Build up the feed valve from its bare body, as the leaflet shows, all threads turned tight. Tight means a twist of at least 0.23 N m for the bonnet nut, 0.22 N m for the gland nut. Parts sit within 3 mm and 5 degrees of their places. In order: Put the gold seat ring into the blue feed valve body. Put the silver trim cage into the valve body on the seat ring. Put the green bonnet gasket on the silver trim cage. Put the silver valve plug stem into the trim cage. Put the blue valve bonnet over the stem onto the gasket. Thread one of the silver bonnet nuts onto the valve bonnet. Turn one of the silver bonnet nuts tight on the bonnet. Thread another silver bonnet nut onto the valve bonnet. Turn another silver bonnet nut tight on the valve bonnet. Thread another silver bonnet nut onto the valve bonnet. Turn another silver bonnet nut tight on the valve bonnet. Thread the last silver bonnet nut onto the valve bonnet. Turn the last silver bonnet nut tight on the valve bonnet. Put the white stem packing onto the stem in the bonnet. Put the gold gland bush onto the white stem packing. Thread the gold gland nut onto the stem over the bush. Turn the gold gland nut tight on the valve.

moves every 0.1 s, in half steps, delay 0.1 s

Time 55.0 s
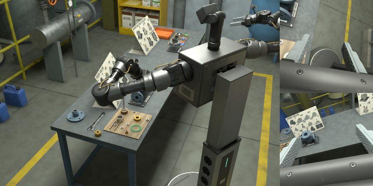C534 R657683747412529539542504591110e740688662 L508750662543572555590473466064e448717574

L469608499486452519500e508524534
L469608499488452519500e508524536
L470608498491454519500e518540540
L474606499493458517500e522546541
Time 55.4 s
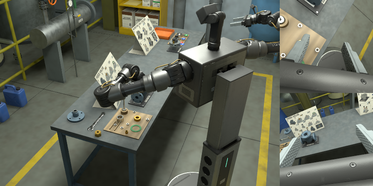C534 R657683747412529539542505591110e740689662 L502773661512582556599484501064e450724580

L480604498494462516500e524550537
L483596498498466514500e528552522
L487578497498474511500e527552508
L493554496499482507500
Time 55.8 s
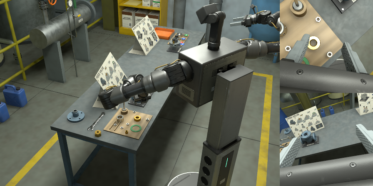C534 R657683747412529539542504591110e740688662 L497795661487584552596496529064e455734587

L497536500499490504500
L499522499500494503500
L500510500
hold
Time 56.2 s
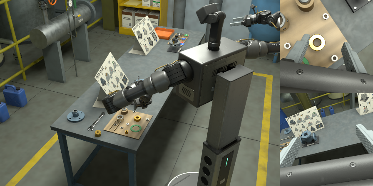C534 R657683747412529539542504591110e740688662 L496804661480584550593500538064e458741586

hold
hold
L493518502
L485536502
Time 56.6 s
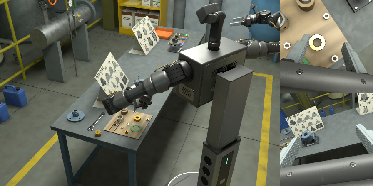C534 R657683747412529539542504591110e740688662 L496804661479584550592500538064e458741585

L479550500
L479558500
L484560500
L489558501
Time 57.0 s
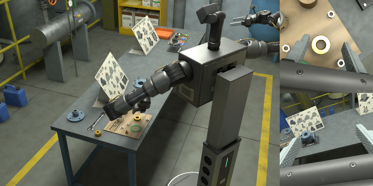C534 R657683746412529539542504591110e740688662 L492814661479584550592500538064e461745576

L496544502
L500528500
L500514500
hold
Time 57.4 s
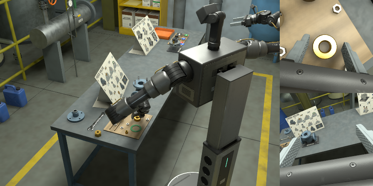C534 R657683747412529539542505591110e740688662 L491823661479584550592500538064e464749573

hold
hold
L500500500500500500460
L500500500500500500460
L500500500500500500460
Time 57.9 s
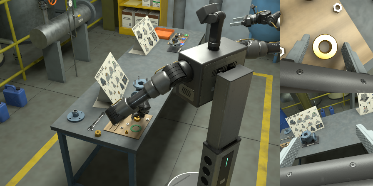C534 R657683747412529539542505591110e740688662 L491824661479584550592500538064e464749573

L500500500500500500460
L500500500500500500460
L500500500500500500490
L500500500500500500490
L500500500500500500490
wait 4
L500472503500502500500
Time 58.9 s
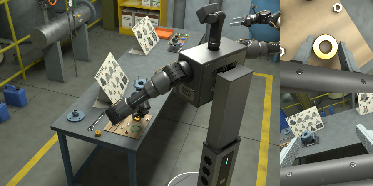C534 R657683747412529539542504591110e740688662 L491824661479584550592500538048e464749573

L502442510499506499500
L505418531499514499500
L507408549497520500500e471456575
L505406566497524500500e473448597
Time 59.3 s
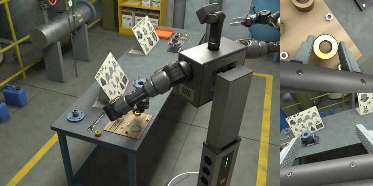C534 R657683746412529539542504591110e740688662 L492812665483584551595500531048e461745577

L505414576496526499500
L508420585496528499500
L510424586497528500500
L511426590500530500500
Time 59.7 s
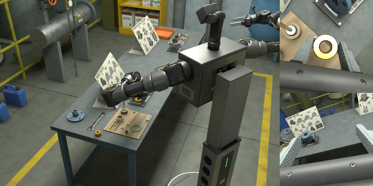C534 R657683747412529539542505591110e740688662 L493795681494586551599500513048e457735596

L511432593500532500500
L512438596500532500500
L512442598503532500500
L513448600503530500500
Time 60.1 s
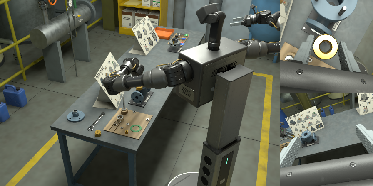C534 R657683747413529539542504591110e740688662 L496781701506586551599499489048e458726613

L512456601503528500500
L512470604506524500500
L512488598506520500500
L507510573503516500500
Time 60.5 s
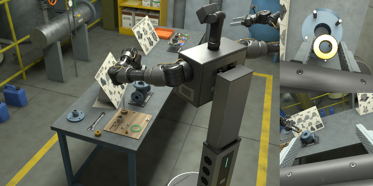C534 R657683747413529539542504591110e740688662 L498774723517585551595499470048e464719629

L503526542503510500500
L500526516503504500500
L499520501501502501500
hold
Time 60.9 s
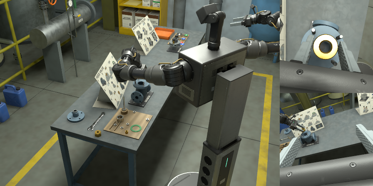C534 R657683747412529539542505591110e740688662 L499778732520584550593500463048e470719637

L501504499
L500500500
hold
L499502499
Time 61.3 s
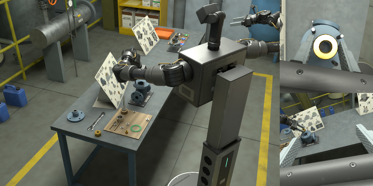C534 R657683747412529539542505591110e740688662 L499779732520584550593500463048e470720637

L500520497
L502540494
L504550496
L501546499
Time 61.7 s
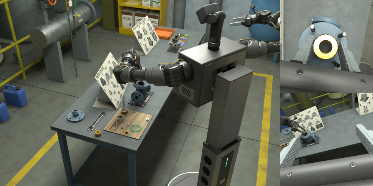C534 R657683747412529539542504591110e740688662 L499785731520584550593500463048e471722637

L500532500
L499520499
L500514497
L500514497
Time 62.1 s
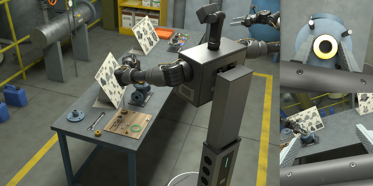C534 R657683747412529539542505591110e740688662 L500792731520584550593500463048e472726637

hold
L500502500
hold
hold
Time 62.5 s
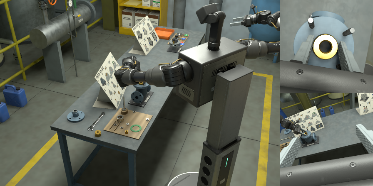C534 R657683747412529539542505591110e740688662 L500794731520584550593500463048e473727636

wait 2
L500498500501500499510
L500498500501500499507
L499498499500500500500
L500500497
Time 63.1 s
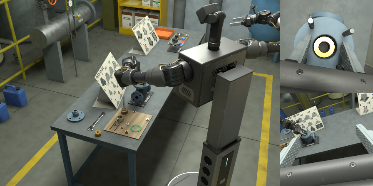C534 R657683747412529539542505591110e740688662 L500793731521584551593500463055e473727636

hold
hold
hold
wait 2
L500472500
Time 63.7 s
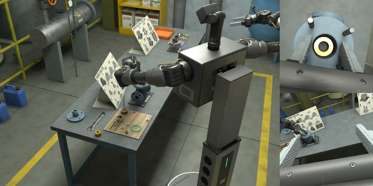C534 R657683747412529539542505591110e740688662 L500793731520584550593500463055e473727636

L500442500
L499414501
L500408500
L500418500
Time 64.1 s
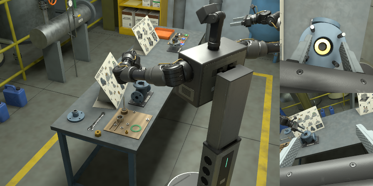C534 R657683747412529539542505591110e740688662 L500780731520584551593500463055e470722637

L501444499
L500474500
hold
L500504500
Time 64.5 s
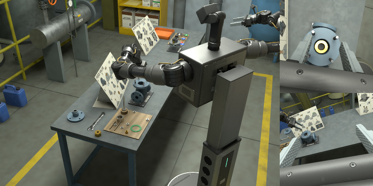C534 R657683747412529539542505591110e740688662 L500770731520584551593500463055e468715638

hold
hold
hold
B500500495
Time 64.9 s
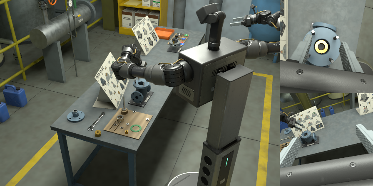C534 R657683747412529539542504591110e740688662 L500771731520584550593500463055e469715638

B500500481
R501500499 B500500463
R507500498 L504498501 B500500450
B500500447
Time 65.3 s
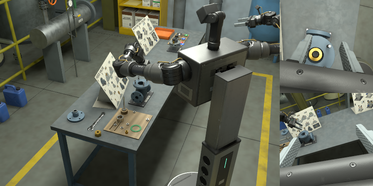C534 R667683742416529545548504588110e743688654 L509771738524584549590500456055e471715645

B500500455
B500500471
R492498501
L491502498
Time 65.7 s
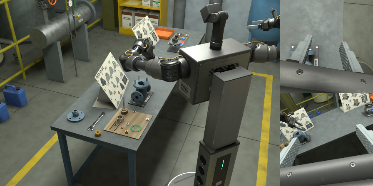C534 R685683733421529554558505581110e748688635 L527771748529584546584500446055e478715662

hold
hold
R503500500
hold
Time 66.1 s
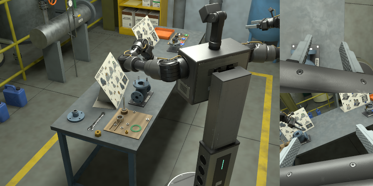C534 R683683734421529554558504582110e748688635 L525771748529584546584500446055e477715662

hold
hold
L482502478497494500500
L465504453497488500500
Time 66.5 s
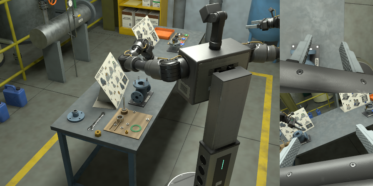C534 R683683734421529554558504582110e748688635 L525771747529584546585500447055e477715662

L449508428494480500500
L440510414493474502503
L435512410492468501500
L434514409492466501504
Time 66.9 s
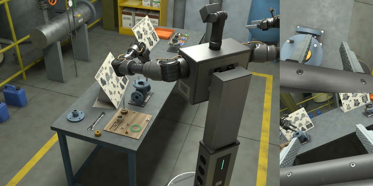C534 R683683734421529554557505582110e748688636 L514772732521586546592499461058e467717651

L437518412492464503500e449488437
L437518415493462502500e455476442
L438516419493462502500e458470444
L440518420496464502503e465478445
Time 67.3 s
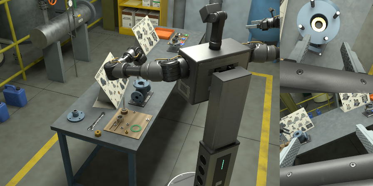C534 R683683734421529554557505582110e748688636 L500776714508589546599498487060e457716637

L443520423496464502500e470488447
L443522423496462502500e473484449
L444522424497462503500e474482451
L444524424500462503500
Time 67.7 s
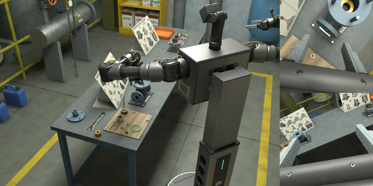C534 R683682734421529554558504582110e748688636 L488780697494590544599500514063e450712626

L444526424500464503500
L444530424502464504500
L444534424504464504500
L444540421504462504500
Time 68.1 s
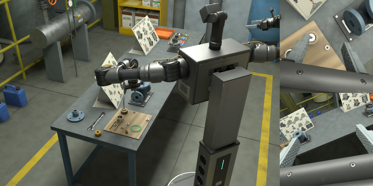C534 R683683734421529554558504582110e748688636 L477786681480589542591501540063e446712613

L443548423506464502500
L444556424506466502500
L451568432507468504500
L460572443507472504500
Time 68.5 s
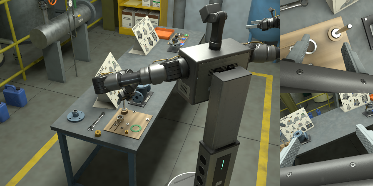C534 R683683734421529554557505582110e748688636 L465797665468586539578501563063e444716597

L472564462504480504500
L485552481503486503500
L494534495504492501500
L499520499503496500500e501504499
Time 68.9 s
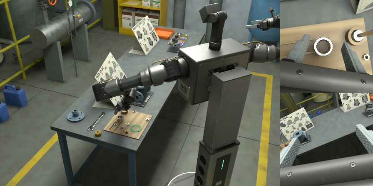C534 R683682734421529554558504582110e748688636 L460810658461584536568500573063e446721588

L501510499
hold
L500500500500500500500
hold
hold
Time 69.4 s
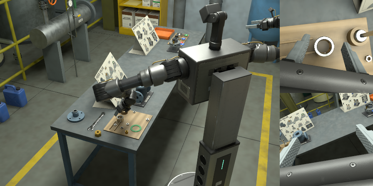C534 R683683734421529554558504582110e748689636 L460811658460584536567500574063e446722588

L501526501
L503548503
L503550500
L500536500
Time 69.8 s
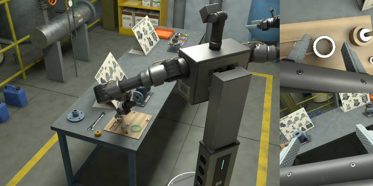C534 R683683734421529554558504582110e748689636 L460818658460584536567500574063e447725588

L500518500
L501506499
hold
hold
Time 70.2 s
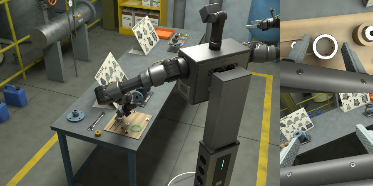C534 R683683734421529554558504582110e748688636 L460821658460584536567500574063e448727588

L500498500500500500460
L500500500500500500460
L499500501500500500460
L500500500500500500460
L500500500500500500490
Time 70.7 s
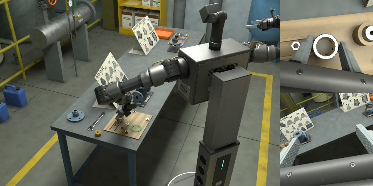C534 R683683734421529554558504582110e748689636 L460821658460584536567500574048e448727588

L500500500500500500490
L500500500500500500490
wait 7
L503474503500502500500
L509446505499506499500
L528424517497516497500
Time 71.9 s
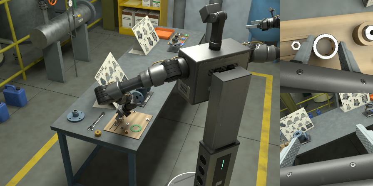C534 R683683734421529554558504582110e748689636 L460820658460584536568500574048e448727588

L549418530494524498500
L561418543494530498500
L564426551494534498500e498476575
L564438557494536498500
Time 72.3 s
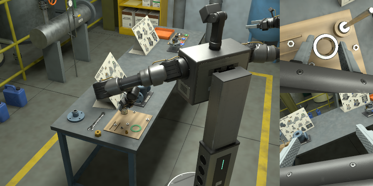C534 R683682734421529554558504582110e748689636 L469804663468586540578500562048e446721594

L560444561496536499500
L558450562497536497500
L553452563497538497500
L551454566499538499500
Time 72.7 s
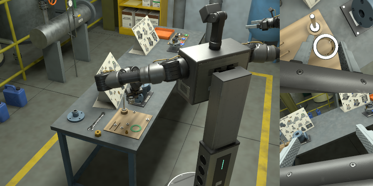C534 R683683734421529554558505582110e748688636 L482792676480588543592501540048e446717609

L548456569501538499500
L543460572501536499500
L537462576501536499500
L535462579504536498500
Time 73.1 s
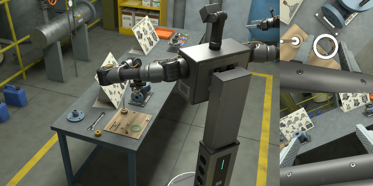C534 R683683734421529554558504582110e748688636 L492783690494588546599500513048e448714620

L531464583505536497500e514482542
L527468590507536498500
L521470596508536499500
L515478598508532499500
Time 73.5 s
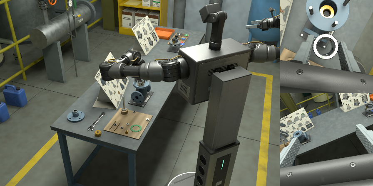C534 R683683734421529554558504582110e748688636 L498776708508587549599499486048e451711629

L504486595507528501500
L499498574506522500500
L496506550506514500500
L496512526503506500500
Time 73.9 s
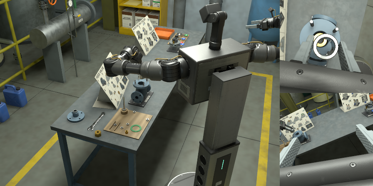C534 R683683734421529554558505582110e748688635 L500774727519585550594500466048e457711640

L496512510501504501500
L499508501
hold
hold
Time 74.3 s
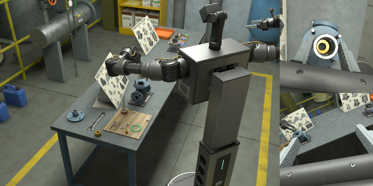C534 R683683734421529554558504582110e748688636 L499776731520584550592500462048e458712641

hold
L501520499
L501542499
L501554499
